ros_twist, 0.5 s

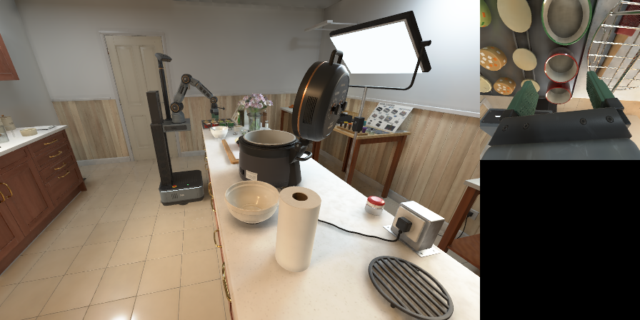R 451 -129 106, 0 1 -100, 23 -97 -1, 84. Base. Camera 204 -2320 545, 21 89 -40, 97 -24 -1

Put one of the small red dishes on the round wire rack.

twist: {linear: {x: 0.000, y: 0.002, z: -0.034}, angular: {x: 0.00, y: 0.00, z: 0.00}}
gripper: {position: 0.084}
cmd_vel: {linear: {x: 0.000, y: 0.000}, angular: {z: 0.000}}
